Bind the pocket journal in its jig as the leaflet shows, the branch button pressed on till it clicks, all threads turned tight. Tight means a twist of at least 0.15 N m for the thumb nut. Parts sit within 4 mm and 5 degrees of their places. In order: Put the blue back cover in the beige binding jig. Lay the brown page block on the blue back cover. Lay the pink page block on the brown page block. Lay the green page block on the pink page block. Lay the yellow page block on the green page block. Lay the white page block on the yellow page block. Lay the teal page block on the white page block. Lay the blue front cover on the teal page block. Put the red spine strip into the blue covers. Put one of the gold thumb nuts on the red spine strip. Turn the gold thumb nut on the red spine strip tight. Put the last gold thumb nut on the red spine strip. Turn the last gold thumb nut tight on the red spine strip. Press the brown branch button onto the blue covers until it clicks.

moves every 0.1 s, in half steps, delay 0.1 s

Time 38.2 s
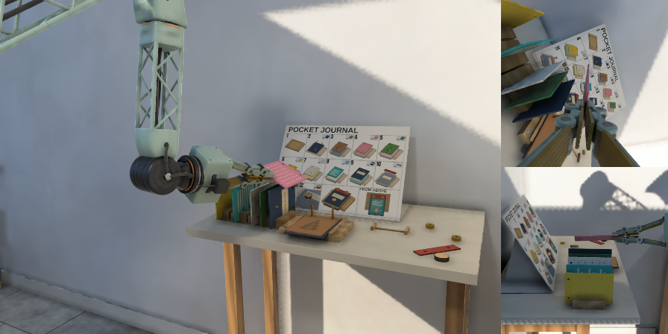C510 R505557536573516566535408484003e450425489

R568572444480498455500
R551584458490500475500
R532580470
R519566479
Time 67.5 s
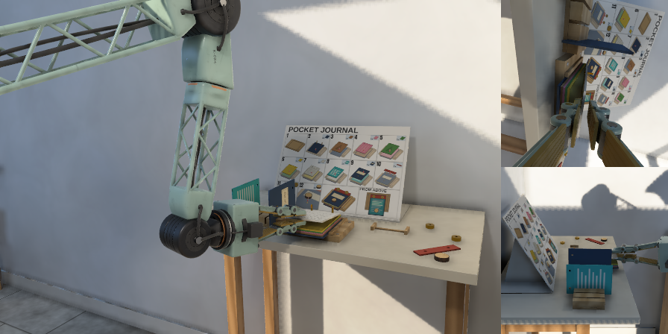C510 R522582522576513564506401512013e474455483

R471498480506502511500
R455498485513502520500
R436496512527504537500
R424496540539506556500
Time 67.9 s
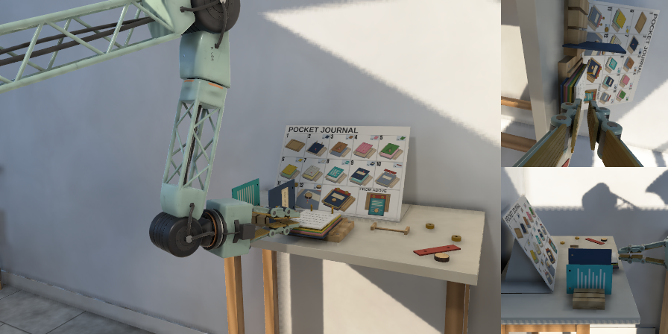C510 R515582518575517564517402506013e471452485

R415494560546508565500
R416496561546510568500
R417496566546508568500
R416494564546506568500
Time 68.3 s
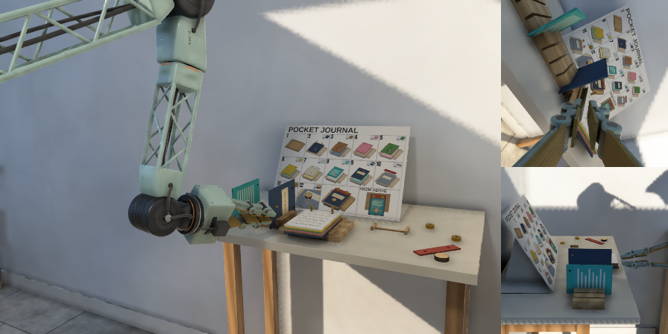C510 R497581530568528568558423472013e455441494

R416494564545504569500
R416494564545504569500
R420494560545504566500
R436498551537502553500
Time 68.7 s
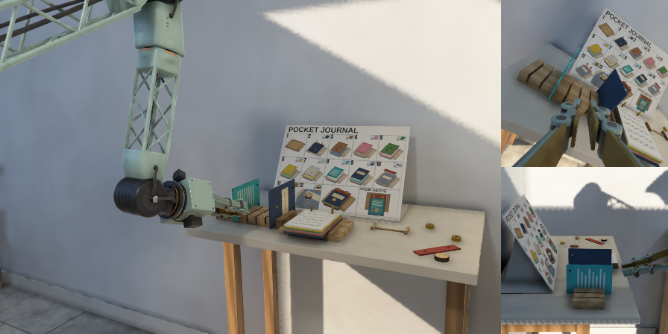C510 R482579542558534574581466452013e446435498

R456498535524500537500
R480498516512498519500
hold
hold
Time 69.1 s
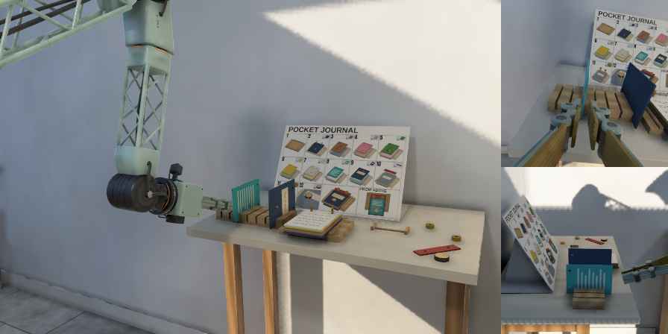C510 R472579550551534579584499446013e441434501

R500498500
hold
hold
hold
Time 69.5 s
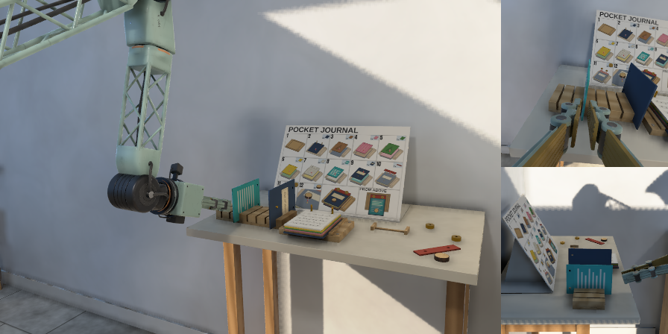C510 R472579550550534580585500447013e442434500

R501498502
hold
R500500500
hold
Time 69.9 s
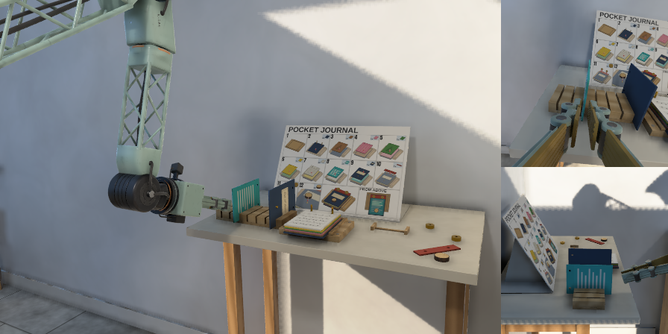C510 R472579550550534580585500447013e442434500

R505500506
R512500519
R520500532
R526500543
R527500540
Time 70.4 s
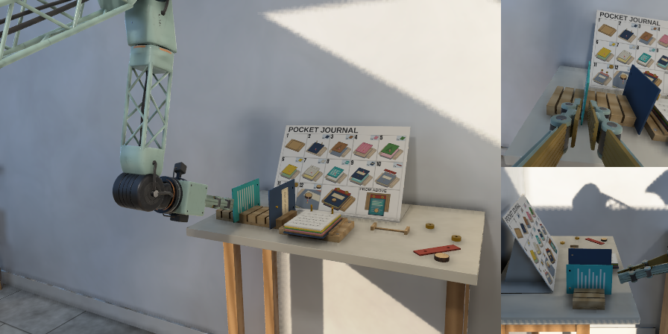C510 R474579553550534580585500447013e441433500

R517500528
R508500514
hold
hold
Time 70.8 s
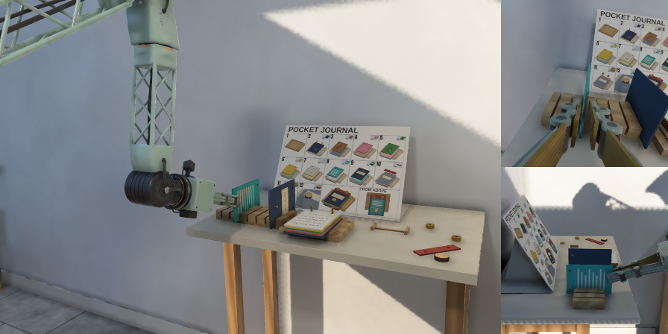C510 R478579560550534580585500447013e441432500

hold
R500500500
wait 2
R500502500
hold
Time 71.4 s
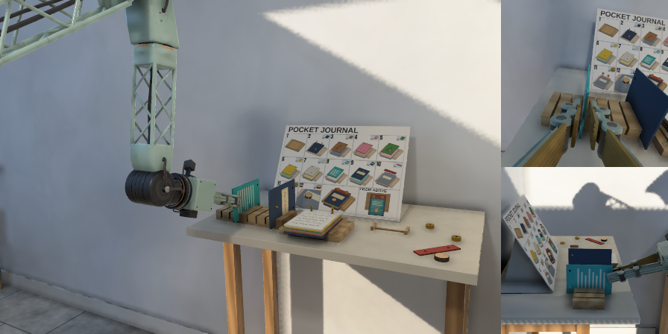C510 R478579560550534580585500447013e441432500

hold
hold
R500500500500502500487
hold
R500500500500500500500
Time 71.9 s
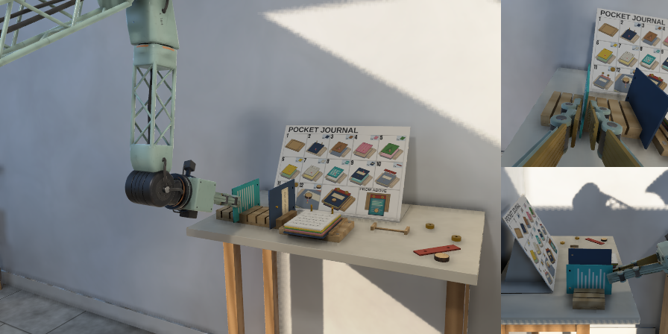C510 R478579560550534579585500447013e441432500

hold
hold
hold
R500498500
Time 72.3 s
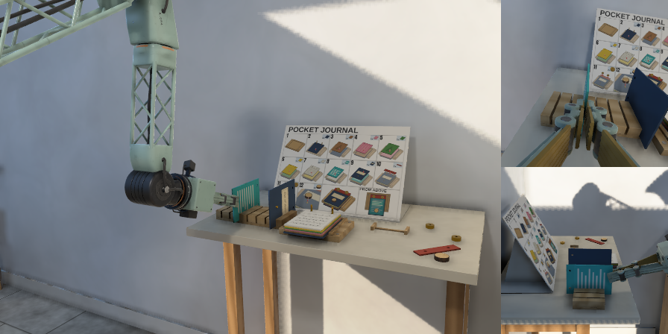C510 R478579560550534579585500447003e441432500

R500486500
R500470500
R500440500
R500410500
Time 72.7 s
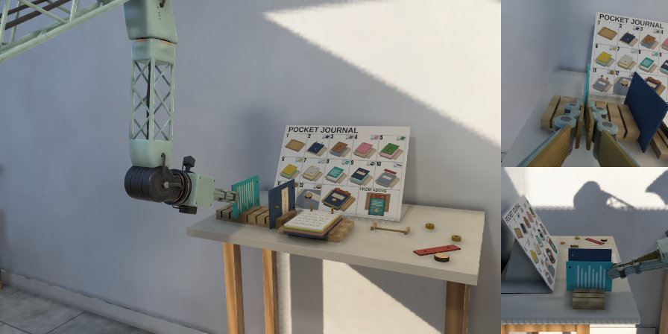C510 R478575560550534579585500447003e440430499

R499386498
R503380498498500497500
R517402486490498485500
R533438471481498469500
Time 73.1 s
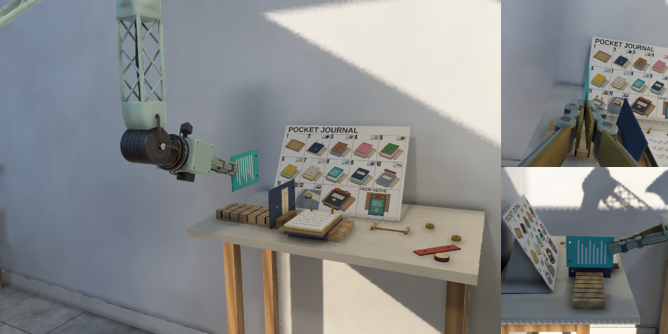C510 R479552559551534579585497447003e433408488

R552480459472498451500
R564510449464498439500
R571528441460498430500
R571534439457498427500
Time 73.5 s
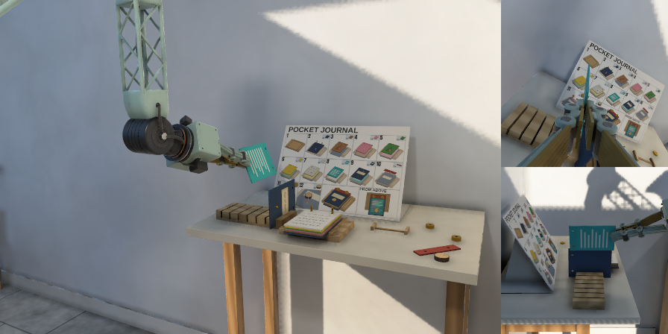C510 R490548550560532573578456456003e434402482

R573534437457500427500
R576534438456500425500
R577536436456498425500
R578540434458498424500
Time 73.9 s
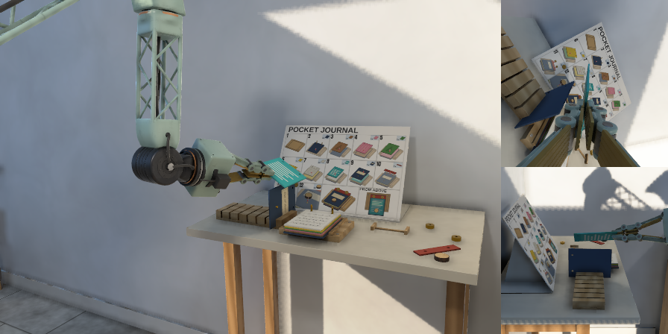C510 R505555537572521567544412481003e446417485

R573554437464498435500
R562574446476500453500
R546584458489500473500
R530582471496500488500
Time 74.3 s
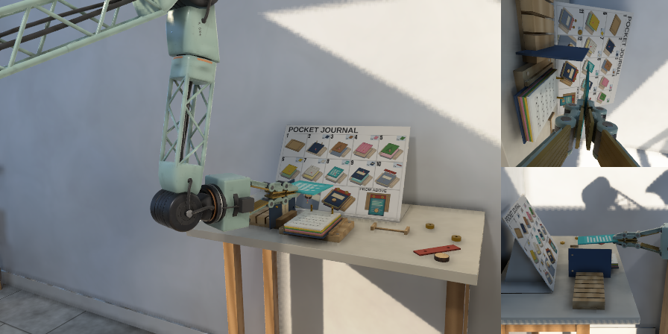C510 R519567525576507565506400504003e466441484

R516566482
R507540492
R502520499
hold
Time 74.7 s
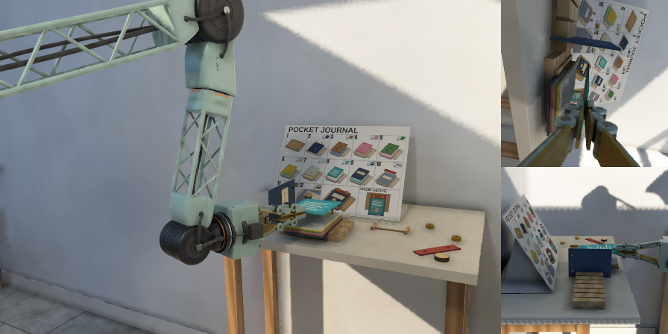C510 R523579522576505565502400505003e475458483

hold
hold
R499506498502500499500
R499514496
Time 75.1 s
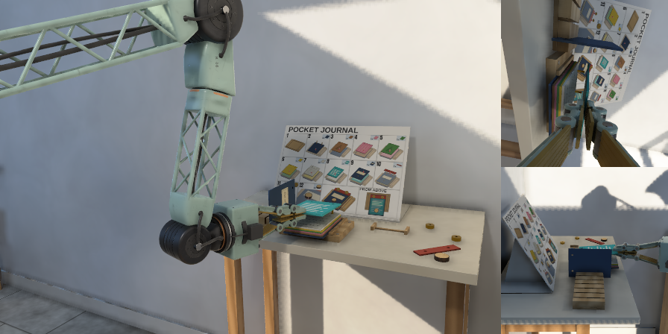C510 R523579522576506564503400505003e475458483

R500516497503500498500
R500514500
hold
R501502502
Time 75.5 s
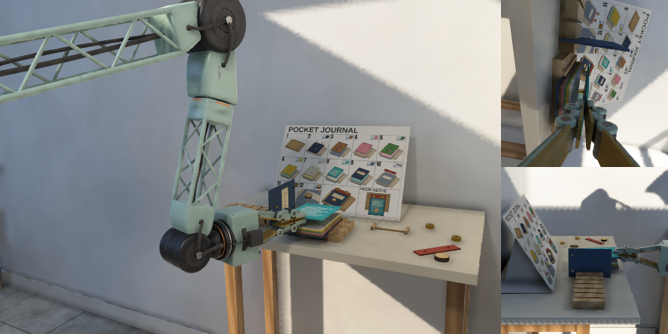C510 R522582522576504565502400504003e476463484

hold
hold
R500498503494500502500
R500496503489500506500
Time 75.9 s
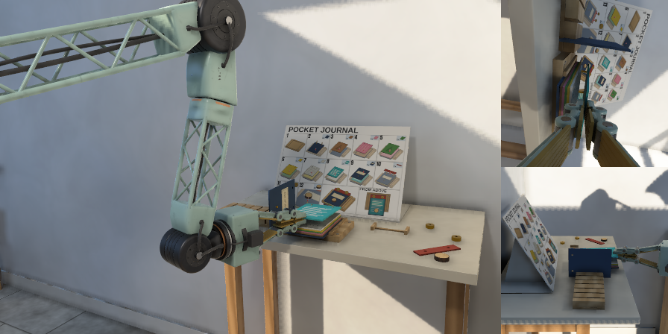C510 R523582522576505565502400505003e476462484

R501494504488500507500
R502494503488500507510
R502496503491500505507
R501500502495500504500
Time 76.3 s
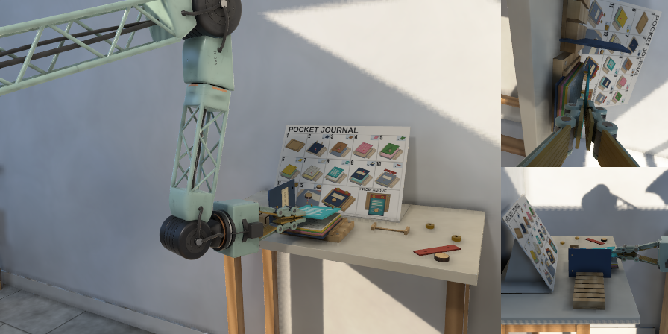C510 R523581523576512564505401512006e474456483

hold
hold
hold
hold
R499500498
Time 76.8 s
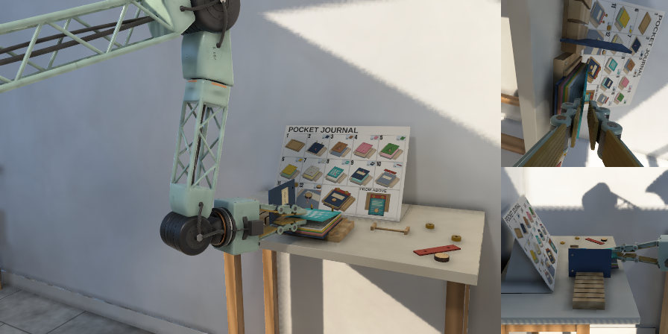C510 R523581523576514564507401513013e474453482

R497500492
R492500486
R487498480501500502500
R477498475507502509500
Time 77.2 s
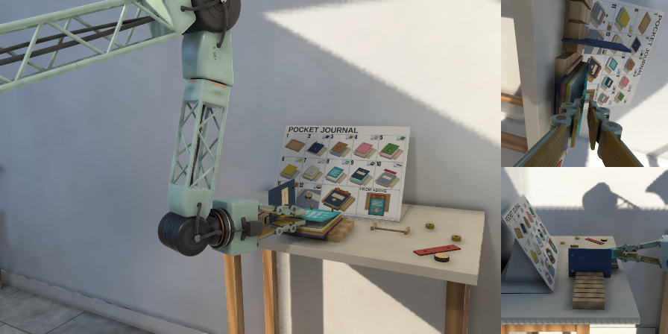C510 R522581521576514564507401513013e474453482

R469496474516502520500
R464496493529504540500
R463496514542506559500
R460496529549508568500
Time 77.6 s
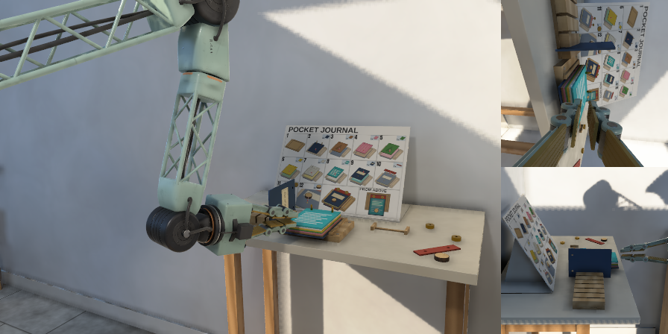C510 R515580518574520565528404497013e473450481

R462494533550508573500
R463494534547508572500
R464494531546506571500
R464494531547504570500
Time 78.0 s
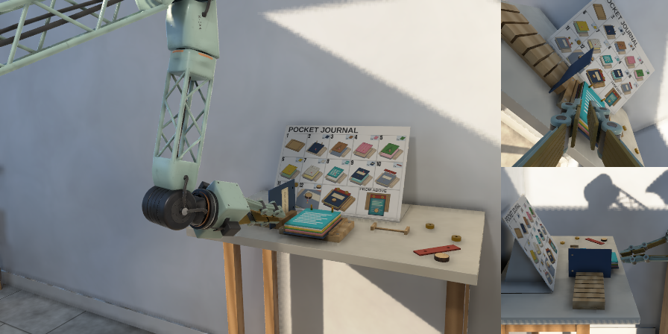C510 R506579525564531570572443460013e467436480

R464494531549504571500
R467494529542504563500
R476496521532502546500
R486498511521498529500
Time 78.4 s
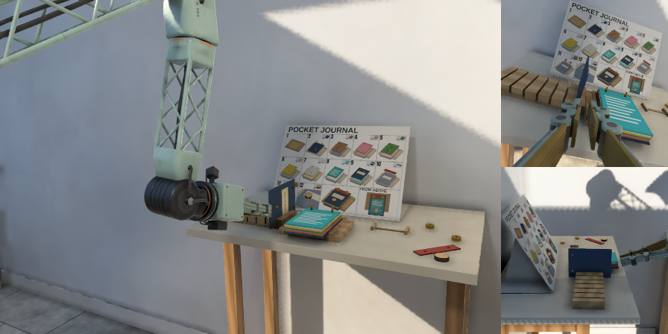C510 R500578531554534577583489446013e467433478

R494500505
hold
R500500500500498500500
hold
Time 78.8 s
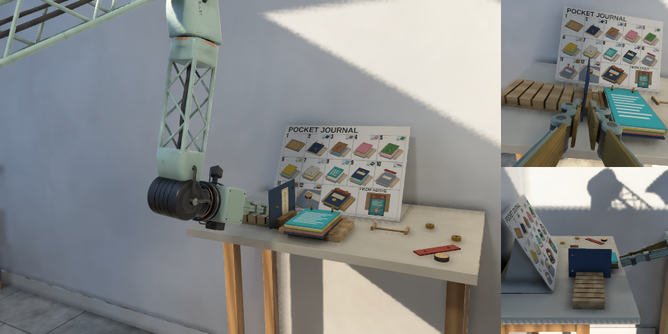C510 R498578532551534579584500446013e468433476

hold
R508500514
R517500528
R525500541
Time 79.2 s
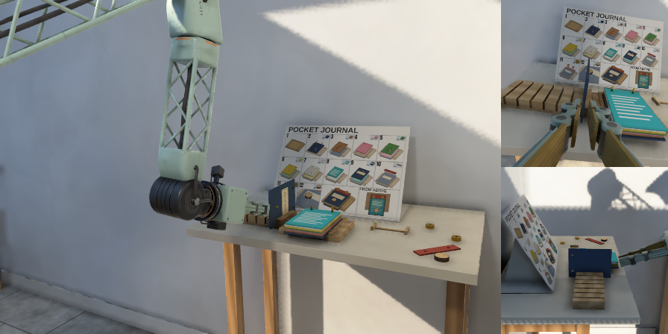C510 R500578533550534580584500446013e468433476

R528498542
R523498535498500501500
R513500520
R506500508
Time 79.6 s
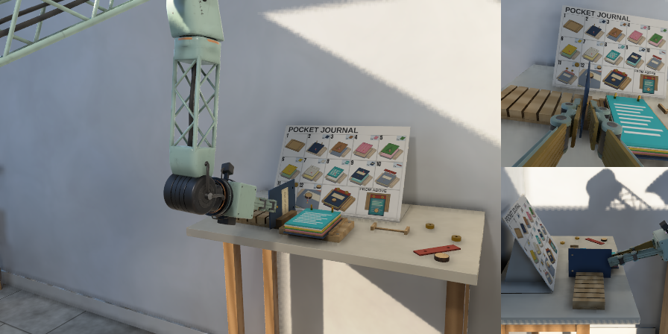C510 R505578541550534580585500447013e466432478

hold
hold
hold
R500500500500500500487
hold
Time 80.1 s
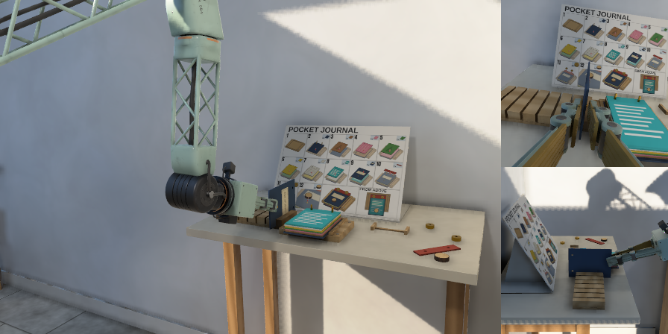C510 R505578542550534579585500447013e466431478

hold
hold
hold
hold
R500492500
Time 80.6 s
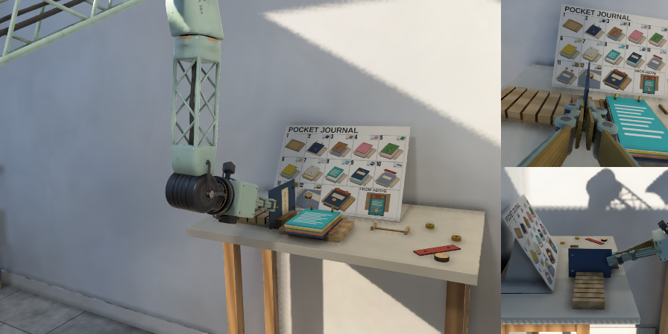C510 R505578542550534580585500447003e466431478

R500480500
R500460497499500498500
R503436495495500494500
R510436487485498478500
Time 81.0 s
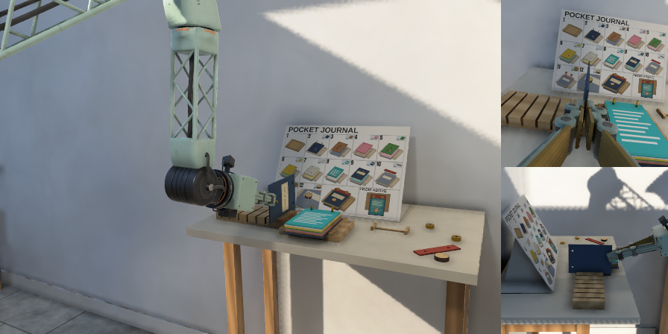C510 R505570541551534579585498447003e463423475

R521458475471496457500
R532488467463496440500
R535508460459496433500
R535518460457498429500
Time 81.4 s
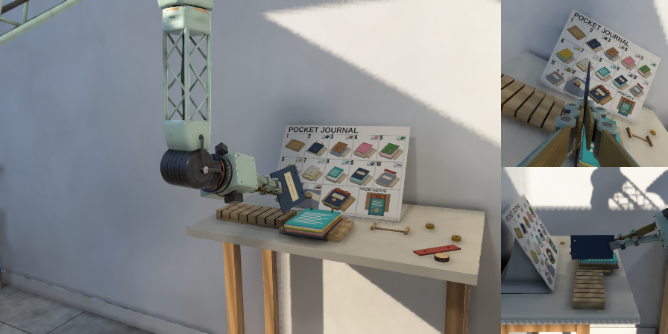C510 R510565536558534574580461455003e460418473

R535520460457498429500
R535520460457498429500
R533524461456498428500
R530528464456498425500
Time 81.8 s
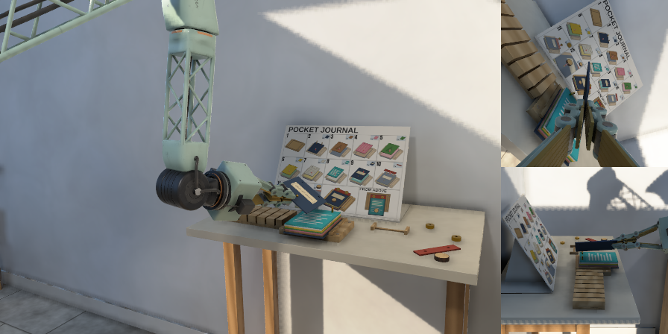C510 R517569528570525567550416479003e465428477

R526532469461498431500
R520536477468498444500
R510534487480498462500
R503528495491500482500
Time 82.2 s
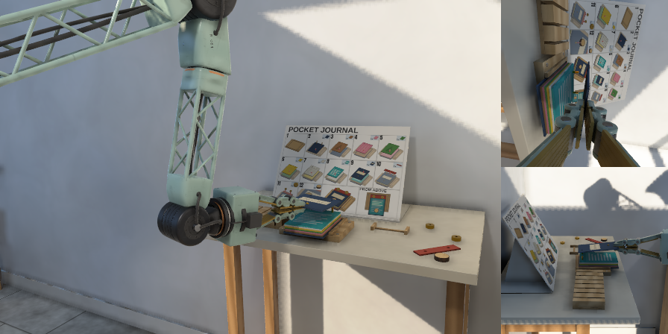C510 R522575522576511565509401505003e473448481

R499518498498500494500
hold
hold
hold
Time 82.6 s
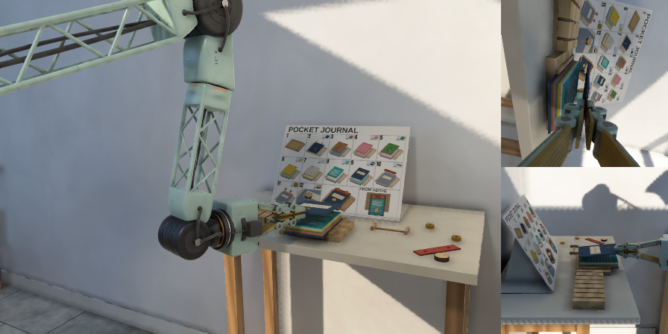C510 R522578522576508565504400507003e475455482

R499506498502500499500
R499512498502500496500
R500514500
R501512502
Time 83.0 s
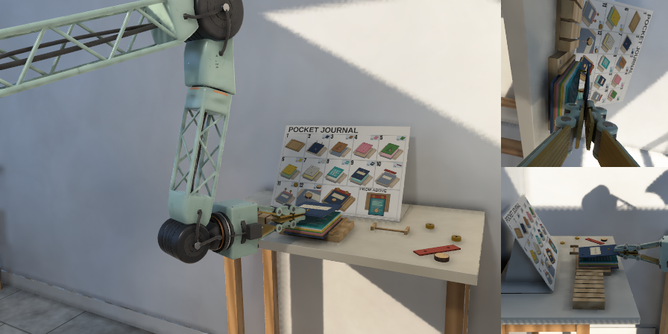C510 R522580521576507565503400507003e475457482

R500508500
R500504500
hold
hold
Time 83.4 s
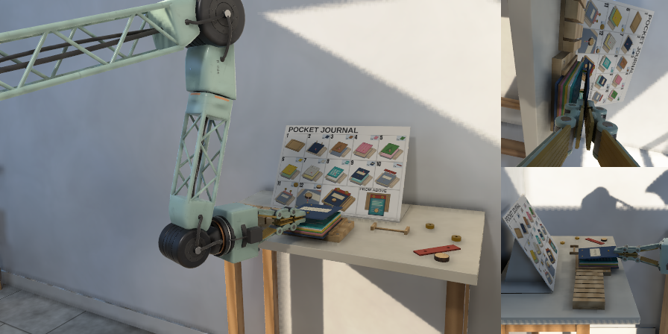C510 R522581522576506565503400506003e476460483

R501498502497500502500
R501496502494500505500
R501494502491500505500
R502494503491500505510
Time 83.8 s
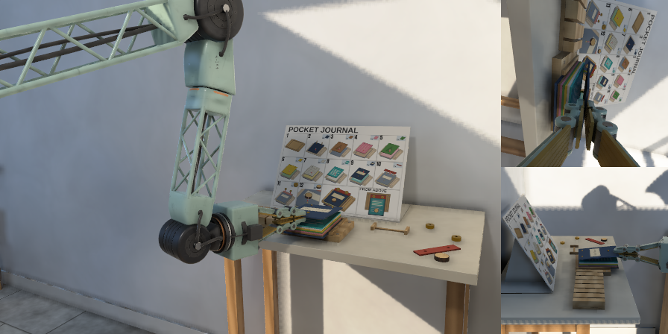C510 R522581522576509564504401509003e475458483

R501496502494500505507
hold
hold
hold
